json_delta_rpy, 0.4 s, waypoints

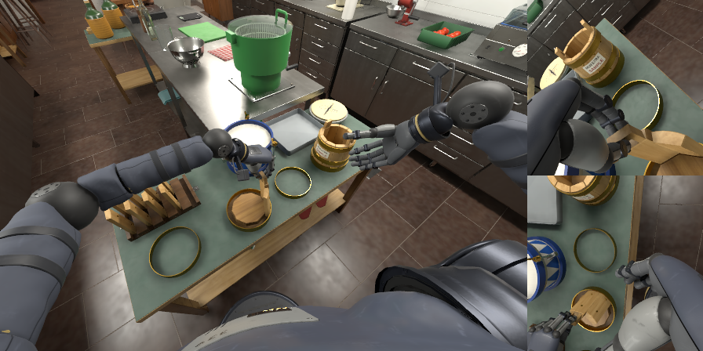R 415 -320 1176, 40 80 -45, 15 -54 -83, 96, tips 15 -12 123, 21 106 124, 4 106 125, -13 107 122, -28 104 102. L 508 -113 1003, 3 -7 -100, -24 97 -8, 6, tips 16 -35 125, 25 -57 125, 8 -56 126, -10 -43 56, -22 -41 51. Base. Head -14 53. Camera 122 -18 1528, 58 -14 -80, -24 -97 0

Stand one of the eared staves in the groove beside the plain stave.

{"right": {"position": {"x": 0.0, "y": 0.4, "z": 0.4}, "index": {"index_x": 0.0, "index_y": -0.1, "index_z": 0.0}, "middle": {"middle_x": 0.0, "middle_y": -0.1, "middle_z": 0.0}, "ring": {"ring_x": 0.0, "ring_y": -0.1, "ring_z": 0.0}, "little": {"little_x": 0.0, "little_y": -0.1, "little_z": 0.0}}, "left": {"position": {"x": -0.1, "y": 1.6, "z": -10.4}, "rotation": {"roll": -0.1, "pitch": 0.4, "yaw": 0.4}, "grip": 0.00, "thumb": {"thumb_x": 1.4, "thumb_y": -22.9, "thumb_z": -9.0}, "index": {"index_x": -3.4, "index_y": 10.3, "index_z": -4.0}, "middle": {"middle_x": -2.3, "middle_y": 12.7, "middle_z": -6.1}, "ring": {"ring_x": -0.4, "ring_y": 0.4, "ring_z": -0.5}, "little": {"little_x": 0.7, "little_y": 0.8, "little_z": 0.6}}}
